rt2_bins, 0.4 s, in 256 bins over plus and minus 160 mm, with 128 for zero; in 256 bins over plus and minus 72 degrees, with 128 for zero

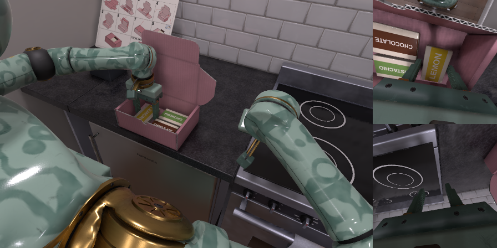R 475 -326 133, 64 0 -77, 0 100 0, 50. L 516 62 20, 0 0 -100, 4 100 0, 65. Base. Camera 14 -317 548, 67 30 -68, 43 -90 3

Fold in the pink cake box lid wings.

0 131 137 130 148 142 114 139 113 130 194 128 128 127 105 128 128 128
